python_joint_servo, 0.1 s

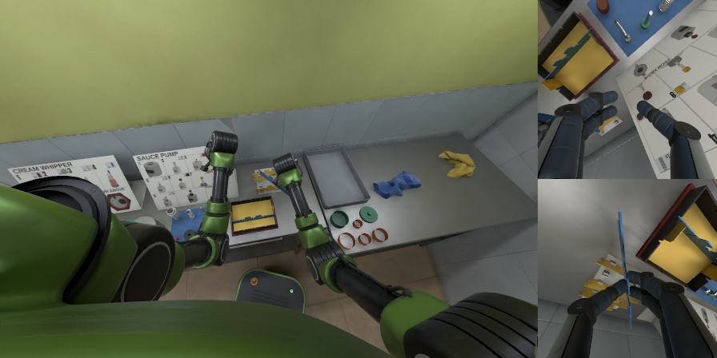R joints -32 20 88 -23 -81 -117, 563 68 126, -2 24 -97, -88 45 13, 0, tips 0 -6 144, 12 7 146, -12 7 146. L joints 4 10 118 -37 -105 -133, 501 318 225, 0 0 -100, 37 93 0, 26, tips 0 22 145, 12 -21 146, -12 -21 146. Torso joints 728. Base. Camera 102 17 880, 53 12 -84, 22 -98 0
right.servo_j([-0.564, 0.341, 1.528, -0.403, -1.421, -2.049])
right.gripper.move(0.000)
right.move_thumb(0.000, -0.006, 0.144)
right.move_index(0.012, 0.007, 0.146)
right.move_middle(-0.012, 0.007, 0.146)
left.servo_j([0.078, 0.172, 2.067, -0.638, -1.825, -2.328])
left.gripper.move(0.026)
left.move_thumb(0.000, 0.022, 0.145)
left.move_index(0.012, -0.021, 0.146)
left.move_middle(-0.012, -0.021, 0.146)
torso.move(0.728)
base.move(0.000, 0.000, 0.000)

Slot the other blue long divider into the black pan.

right.servo_j([-0.614, 0.295, 1.609, -0.253, -1.365, -2.312])
right.move_thumb(0.000, 0.017, 0.129)
right.move_index(0.012, -0.013, 0.135)
right.move_middle(-0.012, -0.013, 0.135)
left.servo_j([0.078, 0.169, 2.071, -0.637, -1.821, -2.324])
left.move_thumb(0.000, 0.022, 0.146)
